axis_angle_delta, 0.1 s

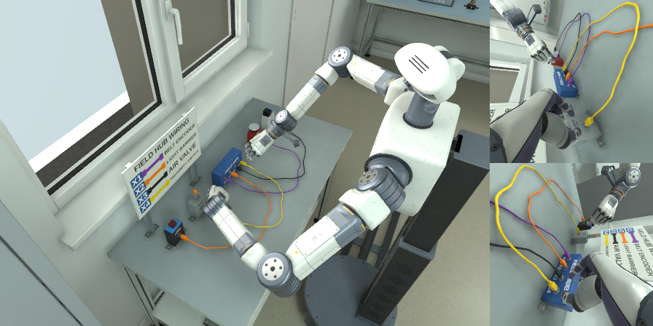R 610 -51 107, 59 -2 -80, 3 100 0, 15, tips 15 26 124, 15 68 125, 6 44 71, -10 40 64, -22 40 58. L 608 262 108, 59 2 -80, -2 100 0, 14, tips 15 -27 124, 15 -67 125, 7 -44 71, -10 -40 64, -22 -39 58. Base. Camera 78 909 1201, 35 -60 -72, -86 -50 0

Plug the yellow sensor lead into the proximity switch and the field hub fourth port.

right position: -4.4 -2.0 3.8; rotation: -0.58 0.68 -0.44 0.2; gripper: 1.7; thumb: 0.0 -0.2 0.0; index: 0.0 0.1 0.0; middle: 0.0 0.0 0.2; ring: 0.0 0.0 0.1; little: 0.1 -0.1 0.0
left position: -4.5 1.8 3.7; rotation: -0.58 0.75 -0.31 0.3; gripper: 1.7; thumb: 0.0 0.2 0.0; index: 0.0 -0.2 0.0; middle: 0.0 0.1 0.1; ring: 0.0 0.0 0.2; little: 0.1 0.0 0.2
base: 0.0 0.0 0.0
